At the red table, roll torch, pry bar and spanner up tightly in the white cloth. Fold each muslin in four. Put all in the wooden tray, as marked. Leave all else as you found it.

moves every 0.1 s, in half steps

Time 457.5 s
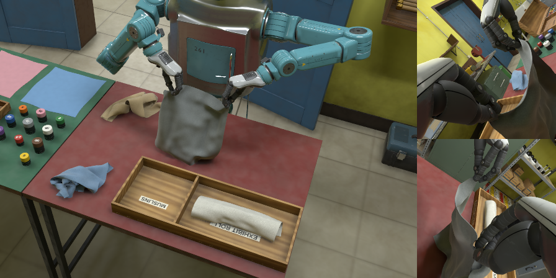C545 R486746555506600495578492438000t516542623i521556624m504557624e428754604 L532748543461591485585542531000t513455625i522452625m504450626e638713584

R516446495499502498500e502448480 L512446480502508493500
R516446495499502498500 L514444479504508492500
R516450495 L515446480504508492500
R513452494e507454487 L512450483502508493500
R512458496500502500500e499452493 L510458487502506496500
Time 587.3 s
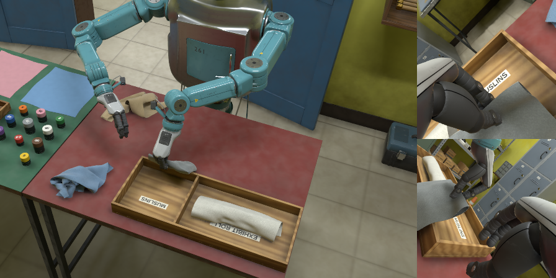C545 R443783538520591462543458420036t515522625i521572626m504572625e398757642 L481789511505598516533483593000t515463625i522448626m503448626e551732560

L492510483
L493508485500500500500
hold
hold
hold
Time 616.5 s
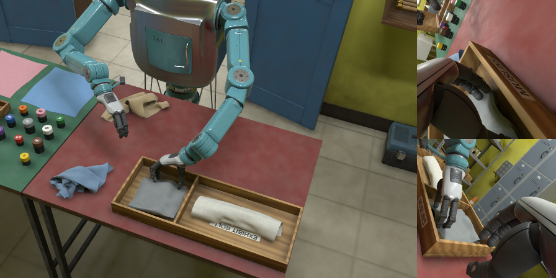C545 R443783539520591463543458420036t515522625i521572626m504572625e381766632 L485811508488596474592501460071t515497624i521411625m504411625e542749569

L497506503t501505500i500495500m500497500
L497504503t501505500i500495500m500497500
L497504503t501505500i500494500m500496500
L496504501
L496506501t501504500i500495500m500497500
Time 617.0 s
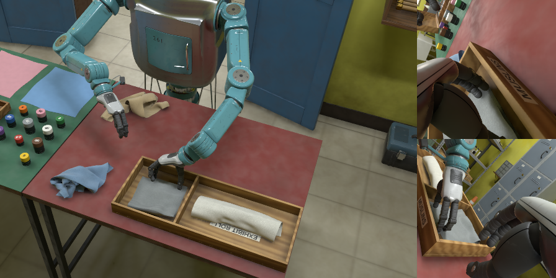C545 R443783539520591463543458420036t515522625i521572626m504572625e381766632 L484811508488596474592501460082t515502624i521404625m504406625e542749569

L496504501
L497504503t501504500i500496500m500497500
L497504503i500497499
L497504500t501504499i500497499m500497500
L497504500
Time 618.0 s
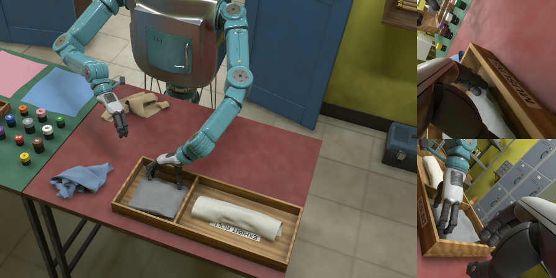C545 R443783539520591463543458420036t515522625i521572626m504572625e381766632 L482811509488596474592501460092t515508624i521401625m504402625e541749569

hold
L500504500t501497501
Lt501495501i500502500m500501500
L500500500t500491502i500505501m500503500
L500496500t500490502i500505501
L498488501m500503500
R498500501 L498482501t501496500i500501500m500501500
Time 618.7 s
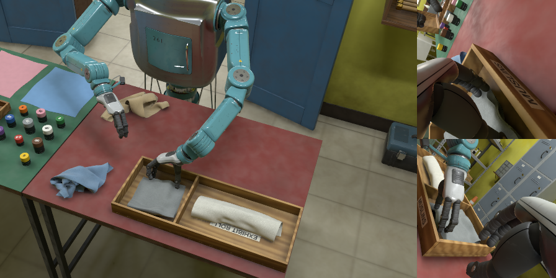C545 R443783538520591463543458420036t515522625i521572626m504572625e381766632 L482809509488596474592501460078t515498626i521406627m504405625e542749569

R494498505 L500474503503498500500t501493500i500504500m500503500
R489498509501498502500 L501466504506498501500t501487500i500508500m500505500
R480498514503494500500 L500458510513496503500t500504498i500500499m500505500
R472496520504490502500 L500452516521492504500t500505498i500500499m500505500
R464496529504486502500 L503452529524494504500t499501498i500500499m500505500
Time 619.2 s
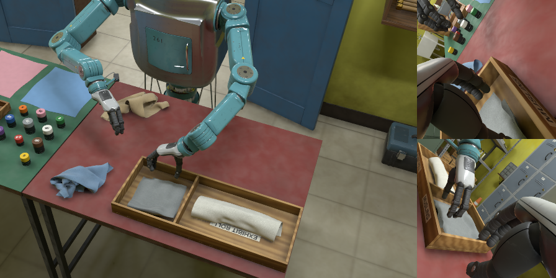C545 R438782542521592466548460422036t515522625i521572626m504572625e377764635 L482799512487598485593507464071t515496625i521410626m504411625e544745568

R459498535505480503500 L502454544523498507500t500497500i500503500m500505500
R455502539507474505500 L504462559522504508500t500495500i500508500m500505500
R453502543507470505500 L504470572520508509500t500494500i500505500m500505500e553494509
R452504546507470505500 L503476577518510509500t500490500i500509500m500505500
R454504548507468505500 L503478583519510511500t500495500i500505500m500505500
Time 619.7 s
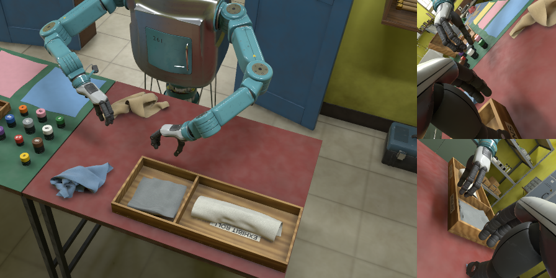C545 R426783554523594476567466434036t515522625i521572626m504572625e367759642 L483790530480598503590520462052t515486624i521419626m504419625e557743570

R459506548507468505500 L504486584518510509500t500496500i500505500m500505500
R464510547507468505500 L504494584513510510500t500497500i500505500m500505500
R466514548505468506500 L503500583509508508500t500497500i500505500m500505500e550506521
R472514545505468506500 L503506583506506508500t500496500i500505500m500505500e549504522
R475516546505468506500 L503508583506506508500t500496500i500504500m500504500
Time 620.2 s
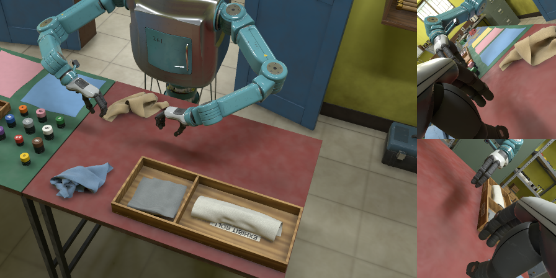C545 R417786567524596487585472455036t515522625i521572626m504572625e363759648 L483789553473595513586530458040t515482624i521427626m504426625e570745575

R478516546503468507500 L505510583506506508500t500496500m500503500
R480516545503468507500 L506512580505506509500t500496500i500502500m500503500
R480516542505468506500 L503512577503506507500i500504499
R483516537504472505500 L501510568505506506500t500492498i500507498m500503499
R485514533503478503500 L502508557504504505500t500499500i500501500m500501500e520500515
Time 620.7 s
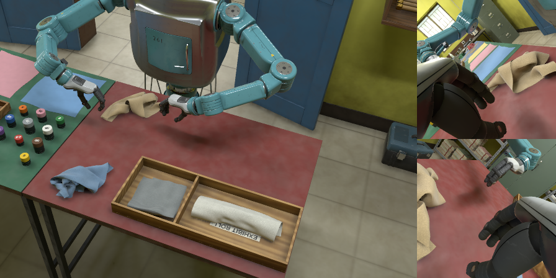C545 R412790578522598495595478480036t515522625i521572626m504572625e362758650 L484792573468593518581537455028t515475624i521433624m504430625e580748582

R489508522503486503500 L503506539503504503500t500495499i500503500m500502500
L501502517501502502500t500502501i500497501m500499501
hold
Lm500499500
R500500500
L501502504
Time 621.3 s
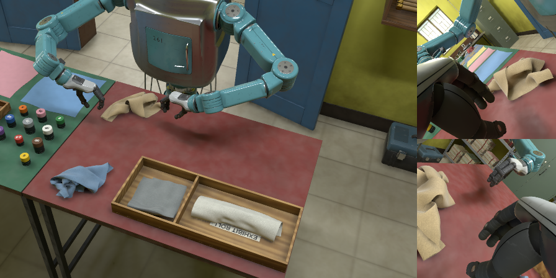C545 R411791580521598497596479483036t515522625i521572626m504572625e362758650 L484792577467593519581538455031t515476624i521431625m504430625e582748583

L505510519502496506500
L510518535504490512500
L516526551507486518500
L518530560509484521500
L516532564510482522500
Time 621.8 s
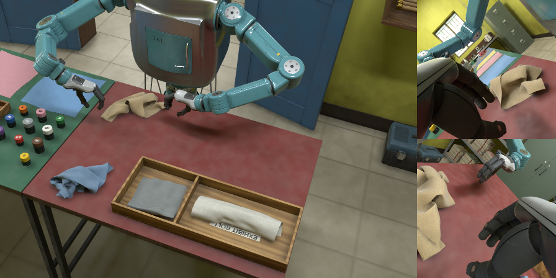C545 R411791580521598497596479483036t515522625i521572626m504572625e362758650 L486797587455587520579549464031t515476624i521430625m504430625e590751591

L512532562509482521500
L502528557508486517500
L493526552504492512500
L485524545503494510500
L483522542503494510500
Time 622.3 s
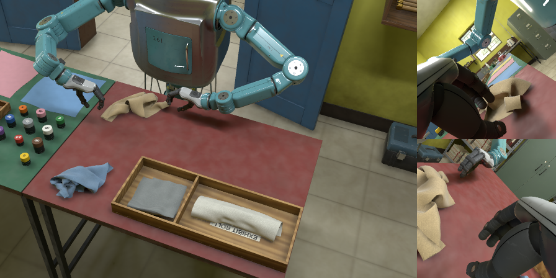C545 R411791580521598497596479483036t515522625i521572626m504572625e362758650 L486804601441578518575562476031t515476624i521430625m504430625e595756601

L485520538503494510500
L484518534503496510500e497540525
L482516525e492538519
L481512515e489528509
L485508507e490518503
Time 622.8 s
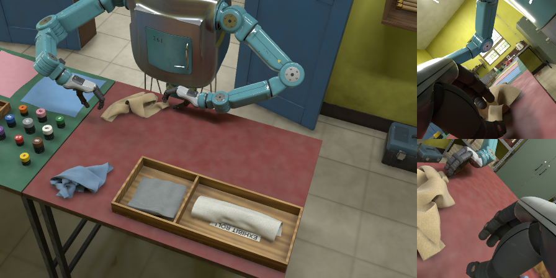C545 R411791580521598497596479483036t515522625i521572626m504572625e362758650 L481808609435574518571567480031t515476624i521430625m504430625e594765605

L488506504e491514502
hold
L497502500
hold
hold
L498500501
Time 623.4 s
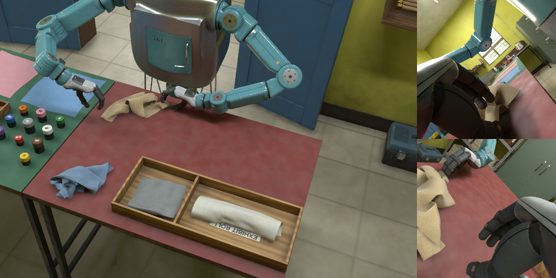C545 R411791580521598497596479483036t515522625i521572626m504572625e362758650 L479809609435574518571567480031t515476624i521430625m504430625e593767605

L494500502
L490500503
L488500504
L487500506
L487500506
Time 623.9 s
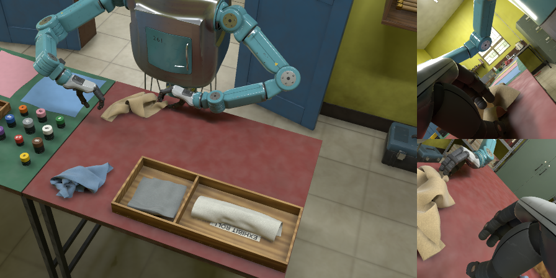C545 R411791580521598497596479483036t515522625i521572626m504572625e362758650 L476809611435574518571567480031t515476624i521430625m504430625e591768604

L485500504
L487500506
L490500503
L493500503
hold
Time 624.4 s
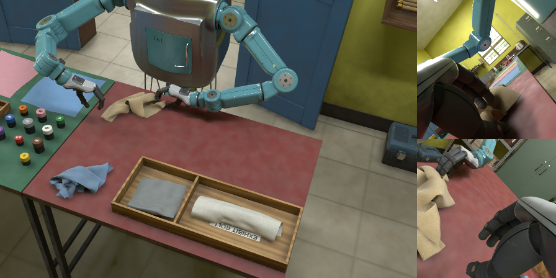C545 R411791580521598497596479483036t515522625i521572626m504572625e362758650 L474809612435574518571567480031t515476624i521430625m504430625e589770603

hold
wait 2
L498500501499500493500m500501500
L496502501496500485500t500498500i500502500m500502500
L496502501496498483500t500495499
L496500501496498483500t500492498i500505499m500502499
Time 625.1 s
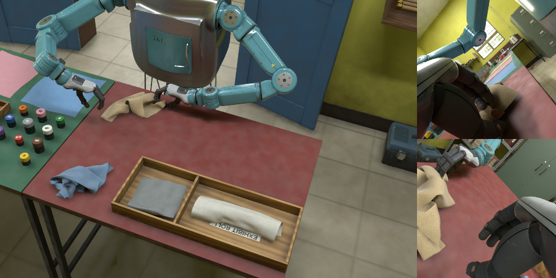C545 R411791580521598497596479483036t515522625i521572626m504572625e362758650 L473810612442580516577561479027t515474624i521432625m504432625e587765596

L497498500496500485500t500501500i500501500m500501500
L499500498497500490500t500503501i500499500
L501500502
hold
Lt500498500i500502500m500502500
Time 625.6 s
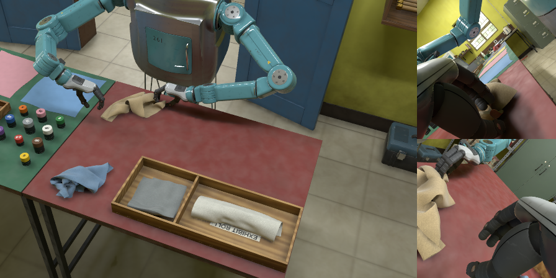C545 R411791580521598497596479483036t515522625i521572626m504572625e362758650 L473810612448584514581554478027t515474625i521432625m504432625e582755586

Lt500494499
L500502500t501488497i500507499m500504499
Lt501485496i500509498m500505498
Lt501490498i500506499m500504499
Lt499508502i500496501m500498501
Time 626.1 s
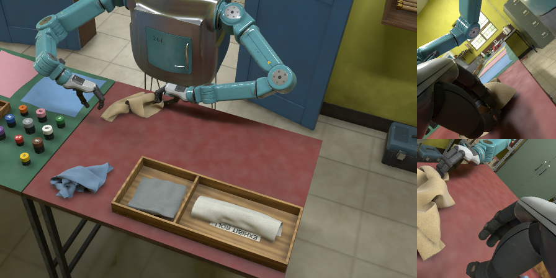C545 R411791580521598497596479483036t515522625i521572626m504572625e362758650 L473810612448584514581554478005t516460621i521441624m504438624e582756587

Lt499509502i500496501m500498501
Lt499508502i500497501m500499501
L500502500i500499500m500499500
Lt500495499i500503499m500501499
Lt501489497i500507498m500503499
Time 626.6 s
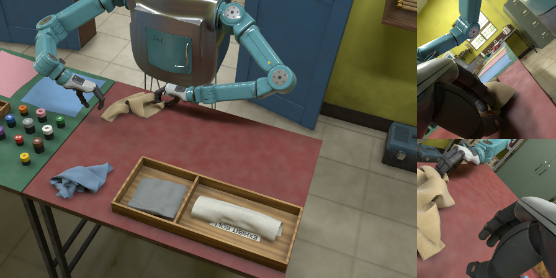C545 R411791580521598497596479483036t515522625i521572626m504572625e362758650 L473810612448584515581554478015t515467623i521438624m504436624e582756587

Lt501485496i500509498m500505499
Lt501489497
Lm500503499
Lt499507503i500498502m500501501
Lt500506502i500498501m500499501
Lt500499500i500502499m500501500
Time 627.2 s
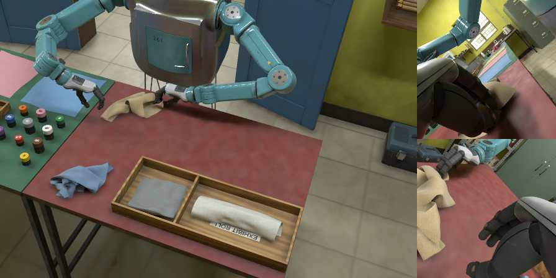C545 R411791580521598497596479483036t515522625i521572626m504572625e362758650 L473810612448584515581554478004t515461623i521442625m504441624e582756587

Lt501489496i500508497m500504498
Lm500504499
hold
hold
Lm500501500
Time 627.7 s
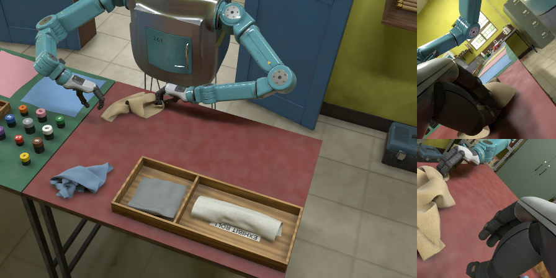C545 R411791580521598497596479483036t515522625i521572626m504572625e362758650 L473810612448584515581554478000t515455621i521446624m504444624e582756587

hold
Li499505499m500502500
hold
Lt502494498i499505498
Li500506498m500502499
hold
hold
Lt502493498
Lm500502499
hold
Lm500503499
Li499506497
Lt502493497
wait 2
L498494491
L495488484499500498500
L493482475
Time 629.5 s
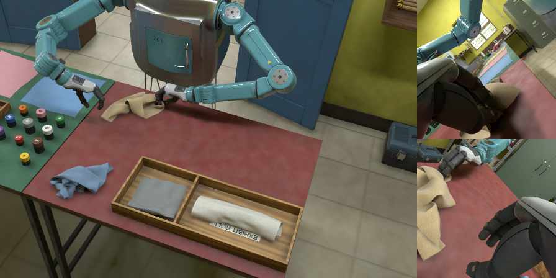C545 R411791580521598497596479483036t515522625i521572626m504572625e362758650 L473809610448584514581554478000t515454621i521447624m504445624e582755586

L491480473499502496500
L493478469
L491474466499500496500
L491470463498498494500i499507498
L491468461498498494500
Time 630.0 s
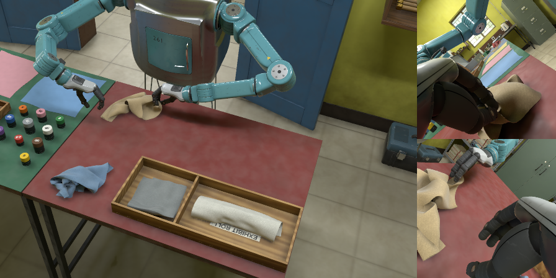C545 R411791580521598497596479483036t515522625i521572626m504572625e362758650 L471803602452587513583550477000t515455621i521446624m504445624e580747581

L492464458499496493500
L492460452498492491500
L491456451497492490500
L491456451497492490500
L491456451498492488500e484438487
